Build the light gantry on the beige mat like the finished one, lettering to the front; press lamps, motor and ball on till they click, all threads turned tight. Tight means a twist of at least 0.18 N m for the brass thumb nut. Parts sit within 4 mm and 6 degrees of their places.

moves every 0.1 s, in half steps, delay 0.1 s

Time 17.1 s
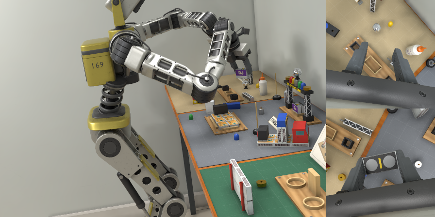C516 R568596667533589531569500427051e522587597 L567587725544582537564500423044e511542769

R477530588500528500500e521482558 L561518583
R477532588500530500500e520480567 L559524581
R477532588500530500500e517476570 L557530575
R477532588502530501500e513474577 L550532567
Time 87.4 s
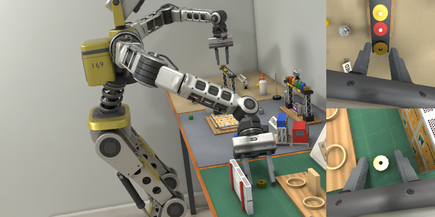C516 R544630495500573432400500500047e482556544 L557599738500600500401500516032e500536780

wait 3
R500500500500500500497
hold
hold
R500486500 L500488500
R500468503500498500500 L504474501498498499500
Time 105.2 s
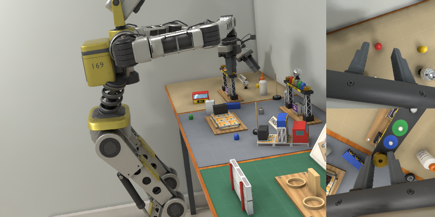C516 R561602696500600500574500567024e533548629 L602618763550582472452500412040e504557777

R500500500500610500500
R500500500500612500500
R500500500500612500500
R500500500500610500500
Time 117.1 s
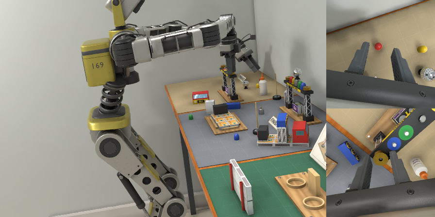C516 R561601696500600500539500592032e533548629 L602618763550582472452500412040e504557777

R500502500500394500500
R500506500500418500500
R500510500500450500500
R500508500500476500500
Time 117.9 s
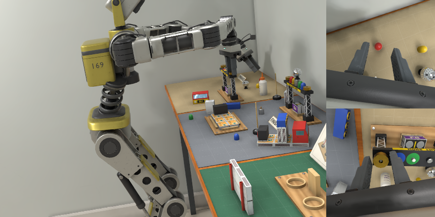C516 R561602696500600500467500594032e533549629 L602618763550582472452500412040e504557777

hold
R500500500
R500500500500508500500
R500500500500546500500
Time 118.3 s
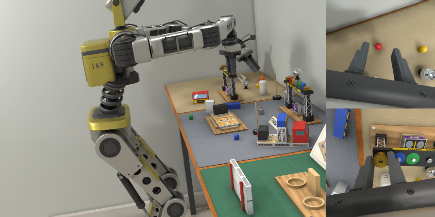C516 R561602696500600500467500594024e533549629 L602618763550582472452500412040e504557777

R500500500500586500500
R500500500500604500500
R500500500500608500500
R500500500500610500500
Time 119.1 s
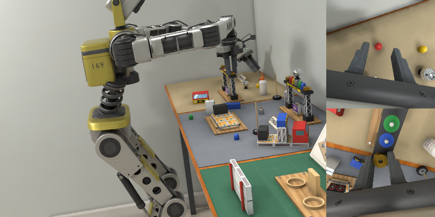C516 R561602696500600500589500545024e533548629 L602618763550582472452500412040e504557777

R501500498500610500500
R501500498498610499500
R500500500498608499500
R500500500498608499500
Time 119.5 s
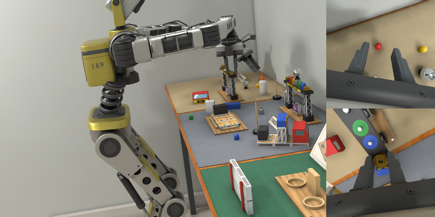C516 R561602696500600500594500466024e533548629 L602618763550582472452500412040e504557777

R500500500500608500500
R501500498500610500500
R501500498498610499500
R500500500498610499500
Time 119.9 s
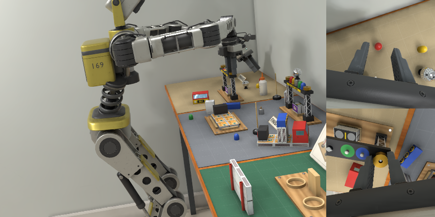C516 R561602696500600500539501408024e533548629 L602618763550582472452500412040e504557777

R500500500498608499500
R501500498500608500500
R501500498500608500500
R501500498499610502500
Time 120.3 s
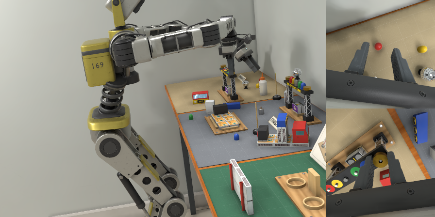C516 R561602696500600501461500408024e533548629 L602618763551582472452500412040e504557777

R500500500499610502500
R500500500498610499500
R500500500498604499500
R500500500500568500500
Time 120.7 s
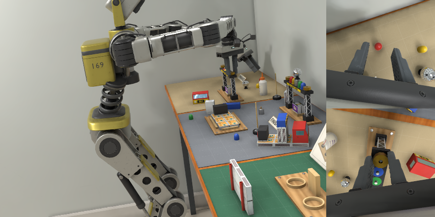C516 R561602696500600500407500464025e533547629 L602618763550582472452500412040e504557777

hold
hold
hold
R500500500500502500510
R500500500500502500508
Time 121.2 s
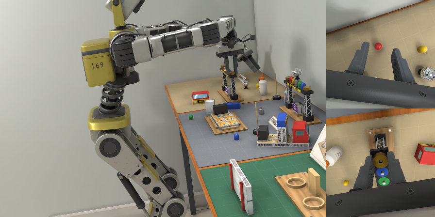C516 R561602696500600500401500483024e533547629 L602618763550582472452500412040e504557777

hold
hold
R500496500
R500492500
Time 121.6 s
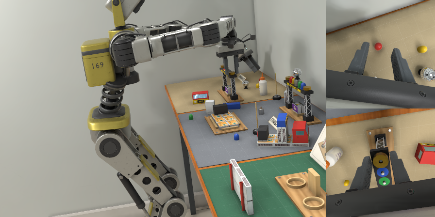C516 R561602696500600500401500484032e533547629 L602618763550582472452500412040e504557777

R500490500500476500500
R500494500500436500500
R500502500500424500500
R500510500500440500500
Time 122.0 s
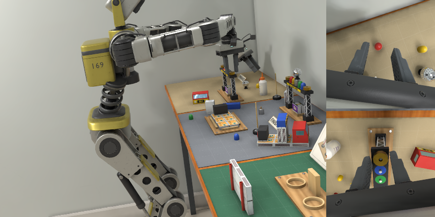C516 R561601696500600500404500471032e533546629 L602618763550582472452500412040e504557777

R500510500500464500500
hold
hold
hold
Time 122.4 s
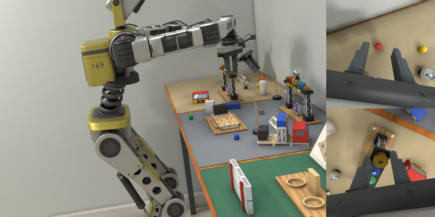C516 R561602696500600500423500437032e533547629 L602618763550582472452500412040e504557777

R500500500500500500483
hold
hold
hold
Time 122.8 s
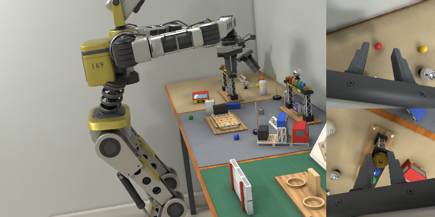C516 R561602696500600500423500437024e533547629 L602618763550582472452500412040e504557777

R500500500500516500500
R500500500500544500500
R500500500500550500500
R500500500500528500500
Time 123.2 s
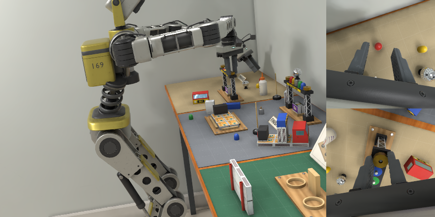C516 R561602696500600500415500448025e533547629 L602618763550582472452500412040e504557777

hold
hold
R500500500500502500510
R500500500500502500507
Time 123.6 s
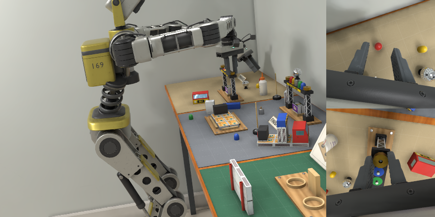C516 R561602696500600500409500458030e533547629 L602618763550582472452500412040e504557777

R500498500
R500488500 L503508500
R500480500500494500500 L507518498502500501500
R500486500500458500500 L511532496
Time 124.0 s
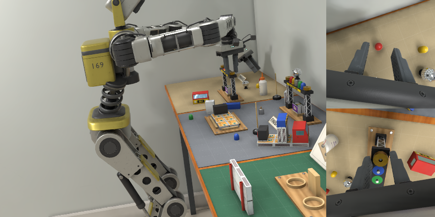C516 R561600696500600500409500459032e533546629 L603619763550582472452500412040e504557777

R500494500500418500500 L515540494
R500500500500398500500 L515540494
R500500500500396500500 L512532494
R500500500500396500500 L508526496
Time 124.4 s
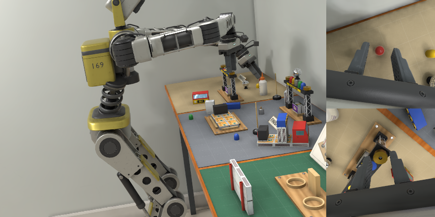C516 R561599696500600500440500420032e533546629 L605626761550582473452500412040e508562771

R500500500500396500500 L506520495
R500502500500396500500 L504510498
R500500500500396500500
R500500500500396500500
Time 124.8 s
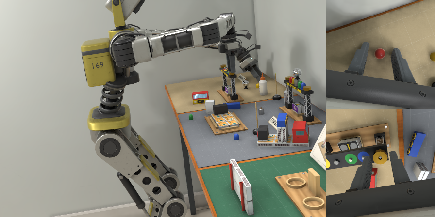C516 R561599696500600500523500403032e533546629 L607630761550582473452500412040e510565768

R500500500500396500500
R500500500500396500500
R500500500500402500500 L500500500
R500500500500438500500
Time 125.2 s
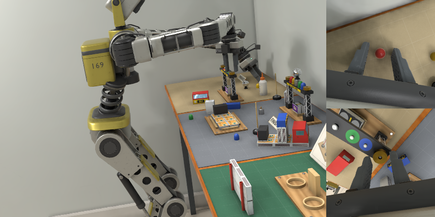C516 R561599696500600500579500439032e533547629 L607630761550582473452500412040e510565768

hold
hold
hold
R500500500500500500500 L500500500500500500475
hold
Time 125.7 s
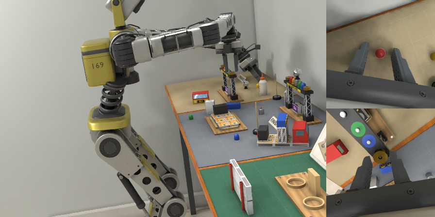C516 R561599696500600500593500463032e533547629 L607630761550582473452500412040e510565768

hold
hold
hold
hold
R500486500 L500486500500500500497
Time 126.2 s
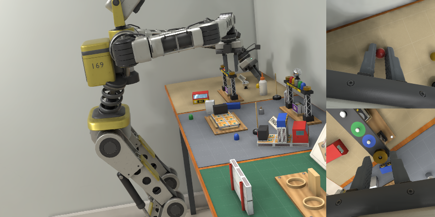C516 R561599696500600500593500463032e533547629 L607630761550582473452500412017e510565768

R495474496500498500500 L497468498500502500500
R476476479507488498500 L483446490500516500500
R457486458515476496508 L464430478500530500497
R445502444518470496500 L447426471500536500500
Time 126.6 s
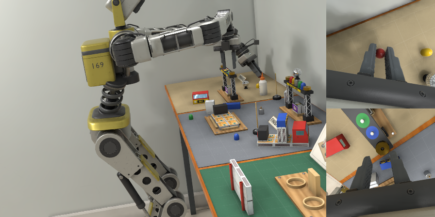C516 R557595693501600503595500469032e533545625 L604622759548582469446500416017e508561771

R435516439517468498500 L435432464500538500500
R433524440517468498500 L429438462500538500500
R434526438518468499500 L425440459499538502500e459466539
R434530438517470500500 L424444458499538502500
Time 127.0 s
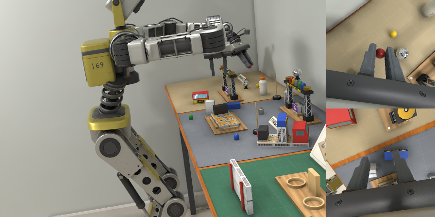C516 R544598680502598517600499492040e533549602 L590607751538582457425501434017e499554782

R435532439516470502500 L422446457499538502500
R434534441518468503500 L419448457499540502500
R434534441519468504500 L418454459499540502500
R434536441518470506500 L417462458500538500500
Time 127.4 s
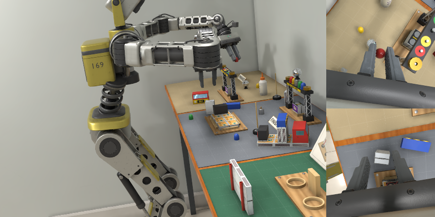C516 R530605667496595530599499515040e525556581 L573596742524582448409500458017e491548788

R435538444516470505500 L421472459500538500500
R436540445516470505500 L443494470499538502500
R443540450515470506500 L468512483499536502500
R459534465516468509500 L486514495499522502500
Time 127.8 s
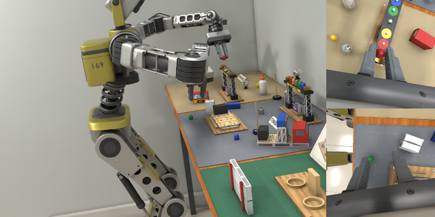C516 R517612656486591539594499534040e511563563 L559591735511582444402501482017e486547791

R474526481516470509500
R489514492509482504500
hold
R500500500
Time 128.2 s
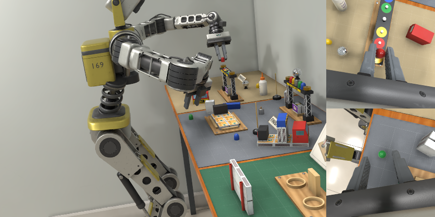C516 R511618650474586544585499552040e504566557 L557593735505582443400500492017e487548791

hold
R500502500 L500500497
R499514504e505500504 L501502488
R497528508499500502500 L504504478
R494540511 L503514472500502500500
R492548514 L503522472e514496491
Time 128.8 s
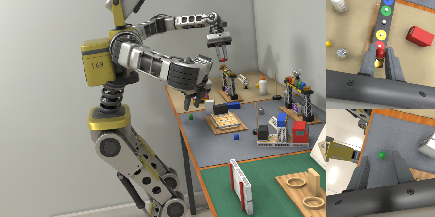C516 R510621651473586544585500552040e505566558 L558594732505582443400500491017e488548790

R490542513 L502524484e509498494
R494530508 L501522496e503508500
R496516505 L500522500
L500520500
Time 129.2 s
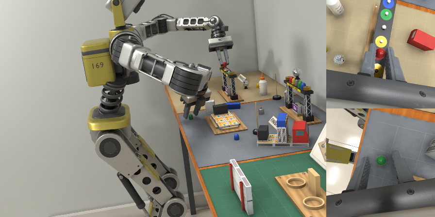C516 R509630654473586544585500552040e506570561 L558598729504582443400500492017e490549789

L500512500
hold
R503500500
hold
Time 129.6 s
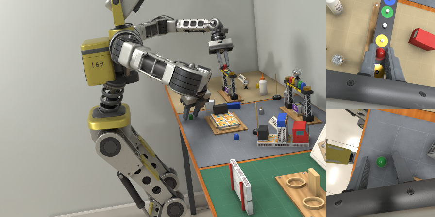C516 R509631654473586544585500552040e506571561 L558601729505582443400500492017e490550789

R500500500500498500475 L500504500502500501512
hold
R500500500500500500500 L500502500500500500500
hold
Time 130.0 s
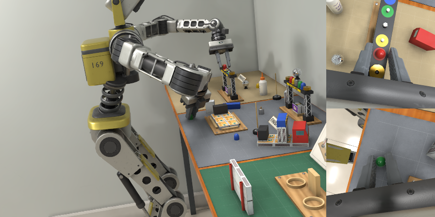C516 R509631654473586543585500553017e506571561 L558601728504582443400500492029e490550789

hold
R500500500500500500497
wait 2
R500486500 L501486506
R502470504 L500472513500496500500
R508452523500506500500 L510454520500484500500
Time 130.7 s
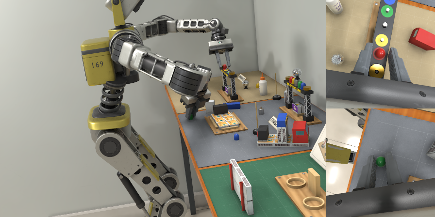C516 R509630654473586543585500553017e506570561 L558601729504582443400500492029e490550789

R514442545500512500500 L524448525500470500511
R527438568500520500500 L548466523500464500500
R537442580500526500500 L567494517500462500500
R549448584500528500500 L576516509500462500500
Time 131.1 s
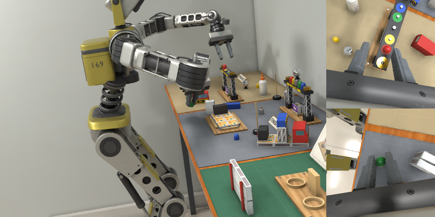C516 R512618663477586546589500545017e513568567 L564591734515582445404500474040e488547790

R553450582500528500500e555480571 L575528506500462500500e531500478
R560454580500528500500e547478570 L569538504500462500500e531502476
R564454578500528500500e540478570 L564544505501462498500e528508476
R571456573501528498500e534476568 L556554505500462497500e525512484
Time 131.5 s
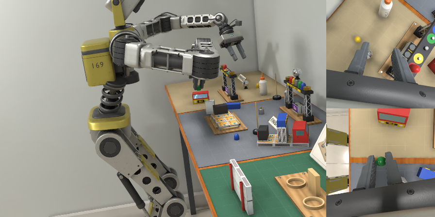C516 R524607681487586549597501525017e525564582 L580596736529582451415499447040e495547785

R576458569501528498500e528474566 L549560504498464499500
R582460564500528500500 L538566503500464500500
R586464559500528500500 L528566503501462498500
R587472550501528498500 L516556505501462498500
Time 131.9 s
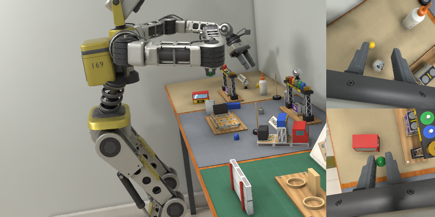C516 R540597696497586551600501504017e531559597 L590609736542582461433499426040e500550781

R583478539501528498500 L509538504500464500500
R564490525501522498500 L503518502500478500500
R540502513501516498500 L500506500
R519506504
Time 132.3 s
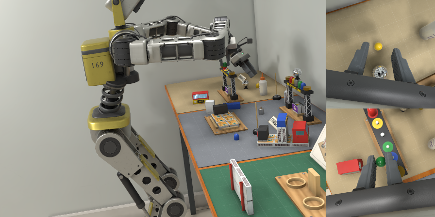C516 R557593705507586551599501485017e534555608 L593618737550582472452500412040e502550779

hold
hold
hold
R502502511 L503508500
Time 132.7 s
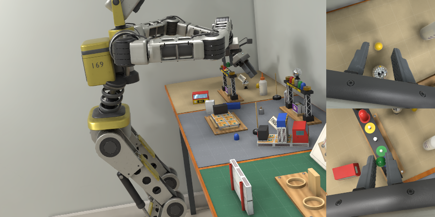C516 R559593706509586551598500482017e534555609 L593618737550582473452500412040e502550779

R504504521 L507518498
R505514526 L511530496
R506522525 L515538494
R504526515 L513540492
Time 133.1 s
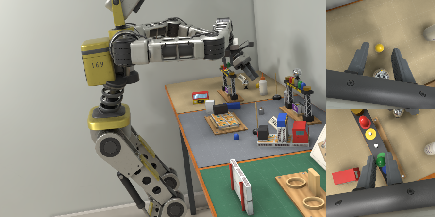C516 R560595710509586550598500482017e534556613 L594623736550582473452500412040e504552778

R501524506 L512534494
R499520502 L509526494
R500518500 L506520495
L504510498500498500500
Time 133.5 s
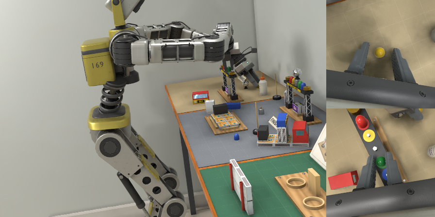C516 R560600711509586551598500482017e534558615 L597630735550582472452500412040e507557774

R500506500
hold
hold
R500504500499500502512 L500500500500500500475
hold
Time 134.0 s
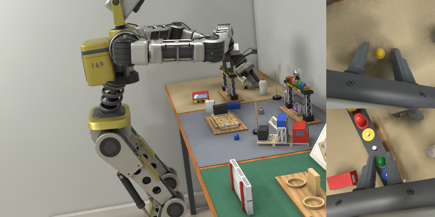C516 R560601711509586551598500482017e534559615 L597630735550582473453500412040e507558774

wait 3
L500500500500500500497
hold
hold
R498488496 L500486500500500500497
